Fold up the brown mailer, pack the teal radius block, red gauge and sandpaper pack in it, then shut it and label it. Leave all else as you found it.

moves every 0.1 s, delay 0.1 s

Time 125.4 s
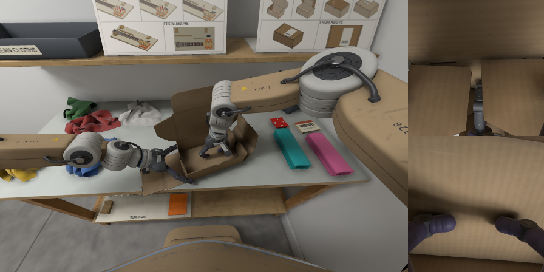C549 R510628334496600508410500456039t500472630i500527630e555532306 L480622319572564527465500594126t500583641i500418642e382552282 E497549

Ri500507503 Lt500494503i500511505
Lt500490504i500516506
Lt500491504i500513505
R499505497 Lt500493503i500510504
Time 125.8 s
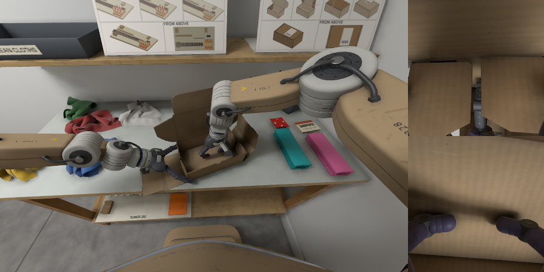C549 R510628334496600508410500456040t500472630i500528630e555532306 L479622319572564526465500594126t500581642i500421643e382551282 E497549

Lt500495503
Ri500507504 Lt500496502i500506503
L501497501t500498501i500502501
R500504497 L502498502501499500500t500500499i500499499
L502498502
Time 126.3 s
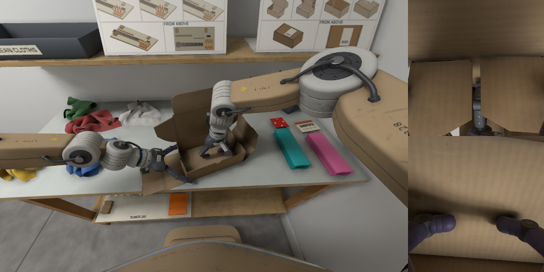C549 R510628334496600508410500456040t500472630i500528630e555532306 L479622319572564526465500594126t500582642i500420643e382551282 E497549

R500504497 L501497502
R500504497500502500500t500498504i500506504 L500497504500502500500t500498501
R500504497500505500500t500498503 L499497506500504500500t500499501i500502501
R500504497500507500500t500497503 L498498508500507500500t500495503i500507504e506493506
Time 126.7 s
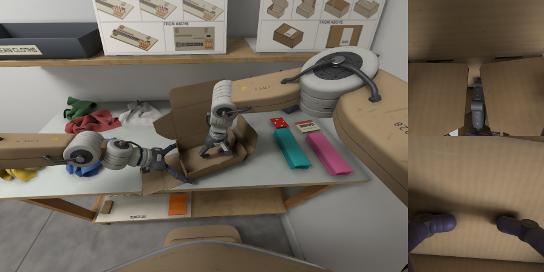C549 R510628334496600508410500457040t500472630i500529631e555532306 L479622320572564527466500594126t500585639i500414639e382551282 E497549

R501504496499508501500 L498498509500508500500t500491505i500513506
R501504496499508501500i500506503 L499498509500508501500t500488506i500520508
R501504496499508500500 L499498509500509501500i500519508
R501504497500508500500t500498502 L499498510500509500500t500493503i500515506
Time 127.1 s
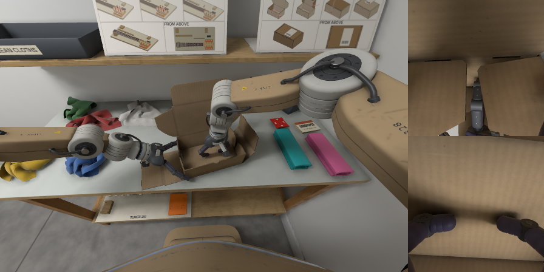C549 R510628334496600508406499467040t500472631i500529631e555533306 L478622323574564520475500597126t500582641i500416640e384549284 E497549

R500505497500508500500 L499499510500509500500t500495502i500511505
R500505496499508500500i500505502 L499499509500508501500t500497502i500509504
R501504496499507500500 L500499508500507501500t500498501i500508503
R501504496500506501500t500498501 L500499507500506500500t500499501i500506503
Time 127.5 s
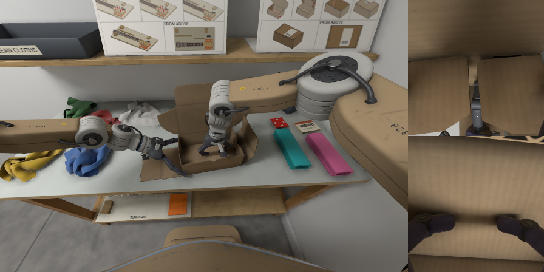C549 R510628334498600509403500478041t500471631i500529631e554534306 L477621327576564511486500599126t500580642i500418641e387548286 E497549

R501504496500504501500 L500499505500505500500t500499500i500504502
L501498502500504500500t500501500i500503501
Rt500499502i500504502 Li500503501
Li500503502
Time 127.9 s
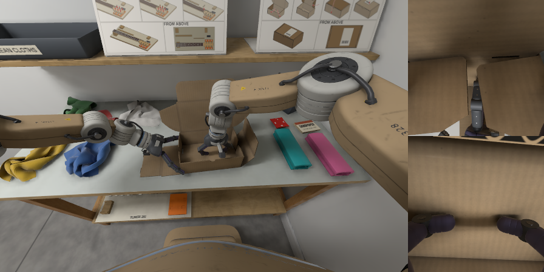C549 R510628334497600509401499484041t500471630i500529631e555534306 L477621329577564506492500600126t500583641i500416640e389548288 E497549

Lt500497501i500506503
Lt500495502i500509505
Ri500503502 Lt500496502
L501499499500500501500t500493503i500516507
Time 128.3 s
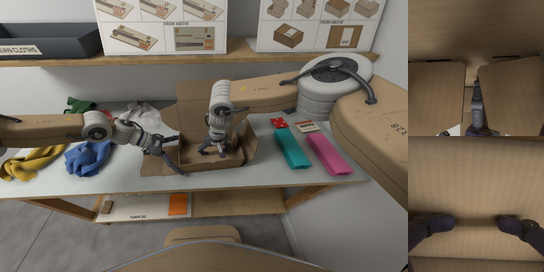C549 R510628334497600509401499484042t500471630i500529631e555534306 L477621329577564506493500600126t500584640i500414639e389548288 E497549

L502499499t500488505i500524509
L503499498501499501500t500488505i500525509
Ri500502502 L503499498501498500500i500524508
R500504496t500500502 L503500498500498500500t500491504
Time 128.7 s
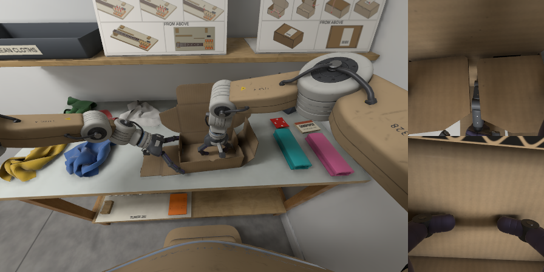C549 R510628334498600509401499484042t500471630i500529631e555534306 L477621329577564506492500600126t500578643i500420642e389547288 E497549

Rt500498502i500504502 L504500499500498500500
R500491496t500498501e498491499 Lt500492503i500519507
R501470496 Lt500494502i500516506
R503451499501501501500i500501500 Lt500496502i500512505
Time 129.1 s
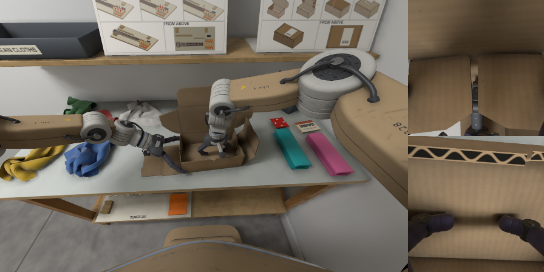C549 R510626333498600508401499483046t500469631i500532632e555533305 L478621329577564507491500600126t500579643i500421643e389547288 E497549

R506445499502502502500t500500499i500498498 Lt500498501i500507503
R509447499502503504500 Lt500500501i500503502
R511446500503503505500 Lt500501500i500501501
R515449500503503507500 Li500501500
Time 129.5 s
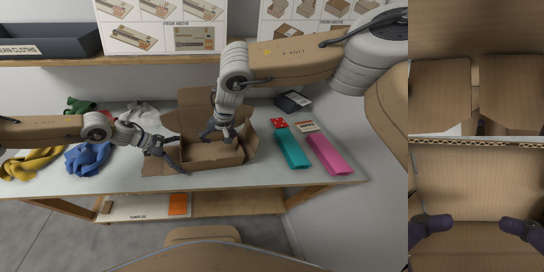C549 R512604334494599512401495487045t500469630i500530631e562520304 L478621329577564508490500600126t500582642i500419642e389548288 E497549

R519449500503503508500 Lt500499500i500501501
R528456501501502511500e549482488 Lt500499500i500502501
R538465503499501514500 Lt500497501i500504502
R545476504498500517500 Lt500494503i500511505
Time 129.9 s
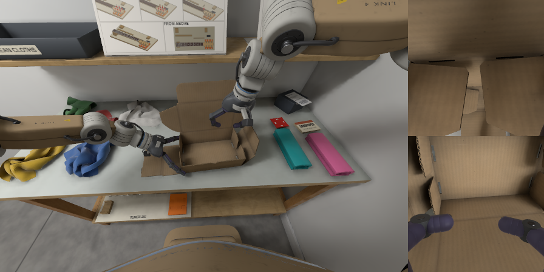C549 R521585334481597516402482489044t500469630i500530631e579510300 L478621329577564508490500599126t500585640i500414640e389548288 E497549

R545489503497500518500 Lt500491505i500516507
R542500503497500518500 Lt500488506i500521508
R542508503498500519500 Lt500488505i500521508
R539519504498500518500
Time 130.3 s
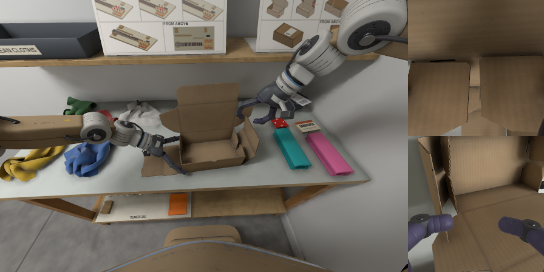C549 R538581336456589513410457491044t500469630i500530631e606516292 L478621329577564508490500599126t500581642i500420642e388548288 E497549

R538530504498500518500 Lt500492503i500514505
R531539505498500517500 Lt500494503i500511504
R525545505499500516500e516534488 Lt500495502i500508503
R516536504500500511500e507523495 Lt500497501i500505502
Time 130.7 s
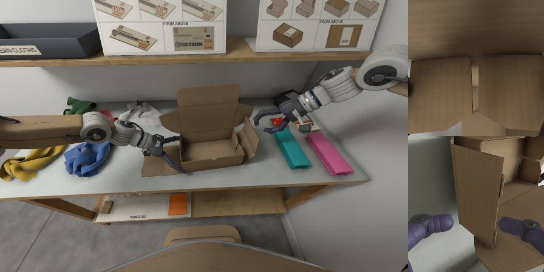C549 R551594339435576510424436492044t500469630i500530631e623531282 L477621329576564508490500599126t500580642i500421643e388548288 E497549

R508517502 Lt500499500i500503501
R501502500500501501500 Lt500500501i500502501
Lt500500501i500502501
Lt500499501i500502501
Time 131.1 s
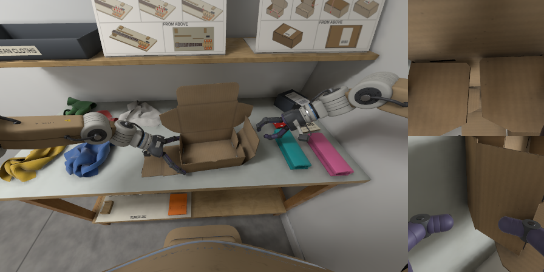C549 R554602340430571510429430493044t500469630i500530631e625537281 L478622329576564508490500599126t500583641i500417641e388548288 E497549

hold
Li500504502
R497498499 L498499498t500493503i500510505
Lt500490504i500514506
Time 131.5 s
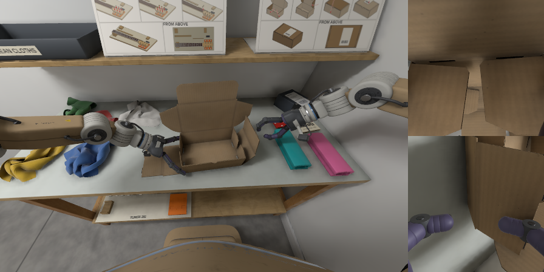C549 R554602340430571510429430493044t500469630i500530631e625537281 L478622329576564508490500599126t500585640i500415640e388548288 E497549

R497498499 Lt500489505i500516507
R499498499 Li500517507
Lt500491504i500517506
Li500515505
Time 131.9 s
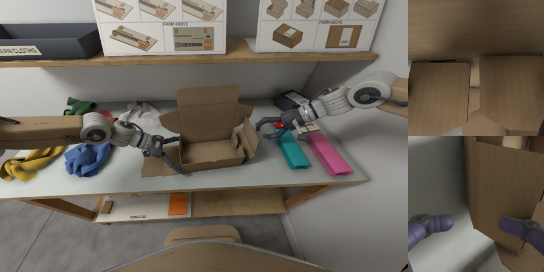C549 R554602340430571510429430493044t500469630i500530631e625537281 L477622328577564508490500600126t500580642i500419642e388548287 E497549

Lt500494503i500512505
Lt500495502i500509504
R499501500 Lt500496502i500507503
R497510502500498501500 Lt500498501i500505502
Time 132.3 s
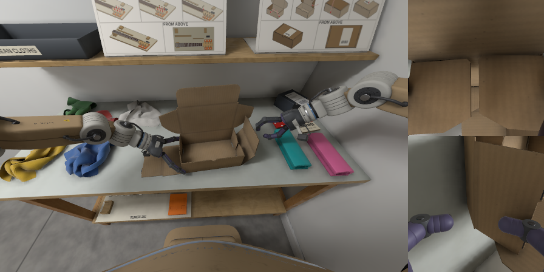C549 R554602340430571510429430493044t500469630i500530631e625537281 L477621329577564508490500599126t500580642i500420643e388548287 E497549

R494518504 Lt500499500i500503501
R489520503500498502500 Lt500499500i500502501
R485517502500499502500 Lt500499501
R481512499500500503500 Lt500497502i500506503
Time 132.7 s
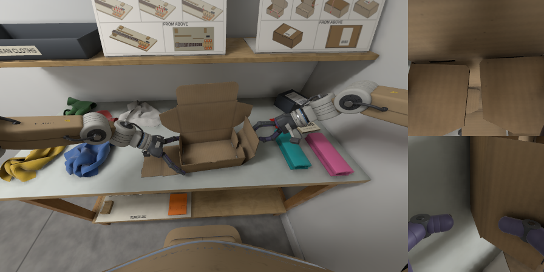C549 R551609341428569508431429491044t500469630i500530631e622541284 L477622328576564508490500599126t500583641i500417641e388548287 E497549

R478508498 Lt500494503i500511505
R476502496 Lt500492504
R475498496501500498500 Lt500495502i500507503
R474495495501500494500 Lt500500501i500501500
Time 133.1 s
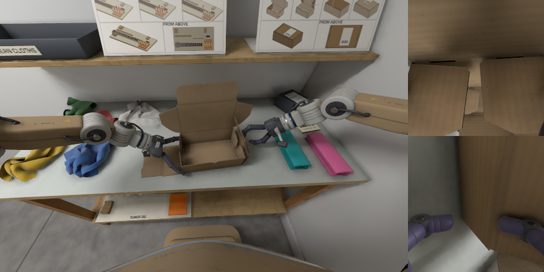C549 R541612341427568508432427491044t500469630i500530631e619544287 L477622328576564508490500599126t500583641i500417641e388548287 E497549

R478495496501500492500 L500499500t500501500i500499500
R486495497 L501499500
R492499497500500496500 Lt500499500i500502501
R489501497501500490500i500504503
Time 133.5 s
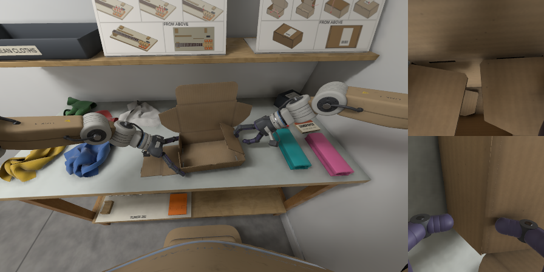C549 R535611340432573508426433490041t500469630i500527628e615543291 L477622329576564508490500599126t500585640i500412639e388548287 E497549

R484503496502500484500i500505504e474482520 Li500505502
R485505496502500481500i500506505e469481521 Li500503502
R490509496502500479500i500507506 Lt500495503i500507504
R495511497503500479500i500507506 Lt500492504i500512506
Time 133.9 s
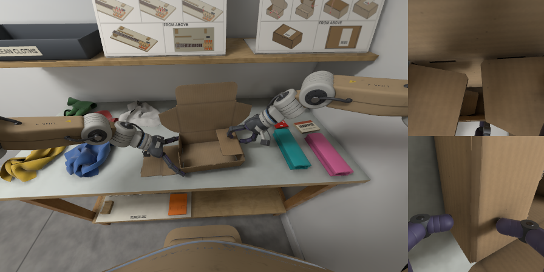C549 R530612340449585511414450489043t500469630i500529628e608536296 L477622329576564508490500599126t500586639i500412638e388548288 E497549

R498511498503500479500 L502497500t500489505i500517507
R500515498502500479500 Lt500491504i500516507
R501515499502500481500i500497502 Lt500493503i500514506
R502513498i500494502
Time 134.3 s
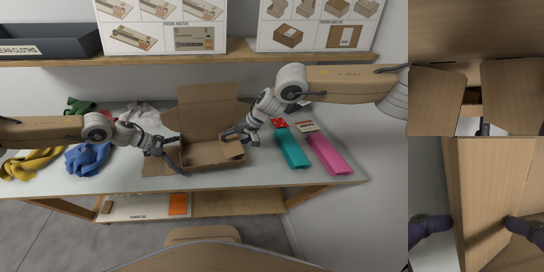C549 R529616340473595514404475487053t500469630i500539631e594531303 L478622329576564508490500600126t500582641i500415640e389548288 E497549

R504510498501501494500t500498501i500493503 Li500514506
Rt500502500i500488500
hold
R506509498499500497500t500503499i500488500
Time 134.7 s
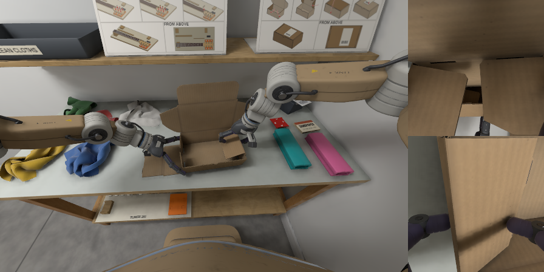C549 R529616340478596516403480487054t500468631i500539630e589530304 L478622329577564507490500600126t500582641i500415640e389548288 E497549

R506507499499500498500
R505504499499500500500
R505502499500500501500 L502498499500498500500
R504501500500499501500 L503498498500497500500
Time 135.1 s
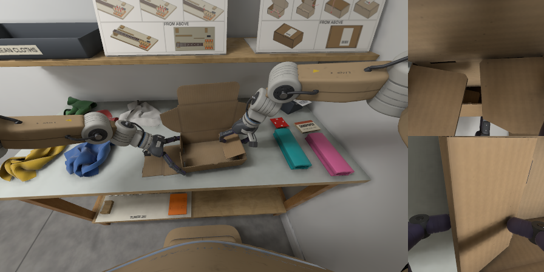C549 R529616340476596514403478487054t500468630i500539630e590530304 L478622329577564508490500600126t500581641i500415640e389548288 E497549

R503501499 L503498497500497500500
L502498498500497500500t500495502i500512505
Lt500496502
hold
